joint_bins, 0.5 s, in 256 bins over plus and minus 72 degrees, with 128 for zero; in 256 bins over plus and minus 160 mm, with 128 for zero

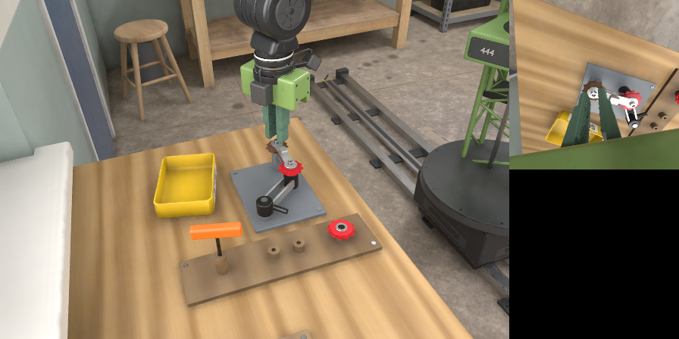R joints 6 44 93 0 42 165, 916 -84 72, 0 0 -100, -17 99 0, 15. Torso joints 520. Camera 1354 425 517, -48 -64 -60, -77 64 -7

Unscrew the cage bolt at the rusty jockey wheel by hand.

128 129 128 128 127 128 37 128
